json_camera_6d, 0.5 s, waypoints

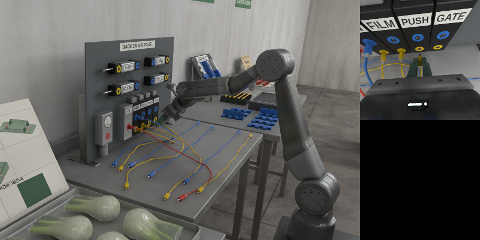R -91 9 1507, -68 55 49, 43 -24 87, 12. Base. Camera 538, 6 -95 -29
{"arm": {"position": [-0.091, 0.009, 1.507], "rotation": [-0.590, -0.804, 0.076, 0.433, -0.235, 0.870], "gripper": 0.012}, "base": [0.000, 0.000, 0.000]}

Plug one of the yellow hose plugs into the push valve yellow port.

{"arm": {"position": [-0.103, 0.007, 1.513], "rotation": [-0.595, -0.801, 0.069, 0.420, -0.237, 0.876], "gripper": 0.000}, "base": [0.000, 0.000, 0.000]}
